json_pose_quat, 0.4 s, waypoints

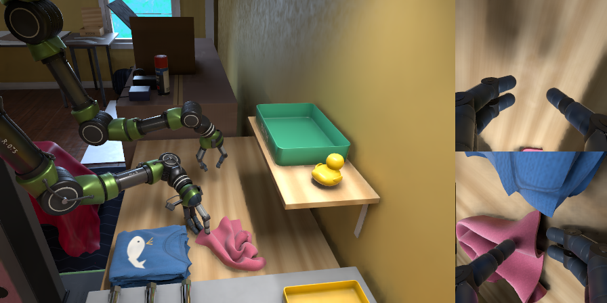R 552 -101 37, 31 -44 -85, -49 69 -53, 36, tips 0 -27 146, 12 26 147, -12 26 147. L 606 177 98, 0 0 -100, 99 14 0, 35, tips 0 27 146, 12 -26 147, -12 -26 147. Base. Camera 525 -840 776, 12 85 -51, 99 -13 2
{"right": {"position": [0.552, -0.101, 0.037], "rotation": [0.085, -0.290, 0.916, -0.264], "gripper": 0.036, "thumb": [0.000, -0.027, 0.146], "index": [0.012, 0.026, 0.147], "middle": [-0.012, 0.026, 0.147]}, "left": {"position": [0.606, 0.177, 0.098], "rotation": [0.002, 0.657, 0.754, 0.000], "gripper": 0.035, "thumb": [0.000, 0.027, 0.146], "index": [0.012, -0.026, 0.147], "middle": [-0.012, -0.026, 0.147]}, "base": [0.000, 0.000, 0.000]}

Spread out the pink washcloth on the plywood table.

{"right": {"position": [0.570, -0.126, 0.030], "gripper": 0.035, "thumb": [0.000, -0.026, 0.146]}, "left": {"gripper": 0.036, "middle": [-0.012, -0.025, 0.146]}}
